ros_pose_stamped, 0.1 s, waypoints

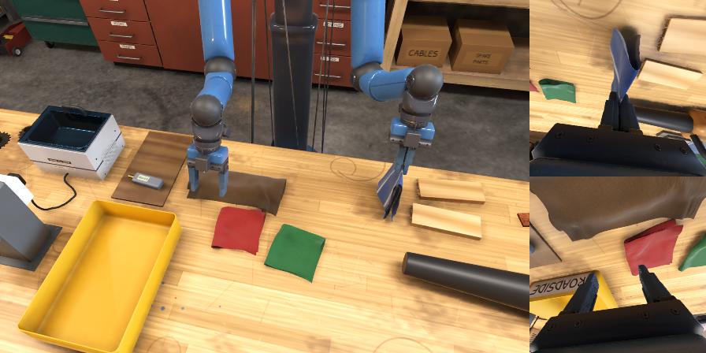R 609 -147 995, 34 -4 -94, 10 99 -1, 70. L 522 348 1048, 37 -4 -93, 9 100 0, 7. Camera 1181 131 1799, -61 -13 -78, -16 99 -4
right_pose: {position: {x: 0.6091, y: -0.1467, z: 0.9951}, orientation: {x: 0.048, y: 0.983, z: -0.014, w: 0.174}}
right_gripper: {position: 0.0704}
left_pose: {position: {x: 0.5217, y: 0.3483, z: 1.0481}, orientation: {x: 0.044, y: 0.981, z: -0.009, w: 0.189}}
left_gripper: {position: 0.0073}

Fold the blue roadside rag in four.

right_pose: {position: {x: 0.6091, y: -0.1467, z: 0.9951}, orientation: {x: 0.044, y: 0.984, z: -0.014, w: 0.172}}
left_pose: {position: {x: 0.5217, y: 0.3539, z: 1.0480}, orientation: {x: 0.044, y: 0.981, z: -0.007, w: 0.189}}
left_gripper: {position: 0.0075}
